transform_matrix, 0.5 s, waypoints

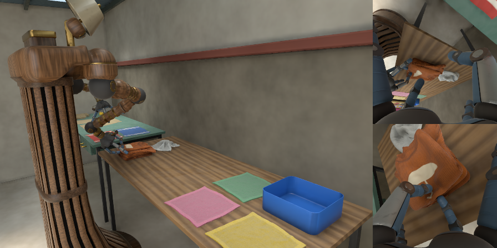R 373 296 70, 69 -3 -72, -72 3 -69, 24, tips 0 -22 179, 146 0 158, 0 22 179, -145 0 158. L 432 619 239, 16 -34 -93, 36 89 -26, 90, tips 0 55 179, 146 0 157, 0 -55 179, -146 0 158. Base. Camera -379 -1419 649, 62 75 -22, 77 -64 -4
right matrix: -0.043 -0.720 0.693 0.373 -0.999 0.033 -0.027 0.296 -0.003 -0.693 -0.720 0.070; gripper: 0.024; thumb: 0.000 -0.022 0.179; index: 0.146 0.000 0.158; middle: 0.000 0.022 0.179; ring: -0.145 0.000 0.158
left matrix: -0.918 0.363 0.161 0.432 0.295 0.894 -0.336 0.619 -0.266 -0.261 -0.928 0.239; gripper: 0.090; thumb: 0.000 0.055 0.179; index: 0.146 0.000 0.157; middle: 0.000 -0.055 0.179; ring: -0.146 0.000 0.158
base: 0.000 0.000 0.000

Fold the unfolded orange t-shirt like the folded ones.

right matrix: -0.042 -0.720 0.693 0.369 -0.999 0.033 -0.027 0.296 -0.003 -0.694 -0.720 0.071; gripper: 0.030; thumb: 0.000 -0.021 0.179; index: 0.146 0.000 0.157; middle: 0.000 0.021 0.179; ring: -0.146 0.000 0.157
left ring: -0.146 0.000 0.157
